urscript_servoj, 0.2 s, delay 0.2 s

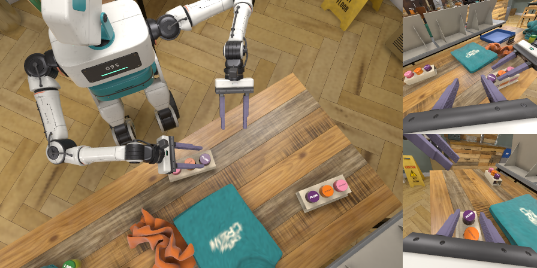R joints 71 10 -64 85 -104 54 -9, 533 182 104, 22 79 -57, 96 -27 0, 59. L joints 49 98 -32 128 90 -47 -161, 490 333 199, 77 -28 -57, -33 -94 0, 67. Torso joints 230. Base. Camera 791 96 1220, -29 11 -95, 36 93 0
servoj([1.2363, 0.1735, -1.1235, 1.4759, -1.8235, 0.9466, -0.1552]) # right
rq_move(138) # right
servoj([0.8573, 1.7183, -0.5627, 2.2254, 1.5663, -0.8176, -2.8143]) # left
rq_move(122) # left
set_torso([0.230])
set_base([0.000, 0.000, 0.0000])

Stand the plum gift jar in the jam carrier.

servoj([1.3201, 0.2633, -1.0646, 1.6413, -1.7790, 1.0585, -0.0315]) # right
rq_move(120) # right
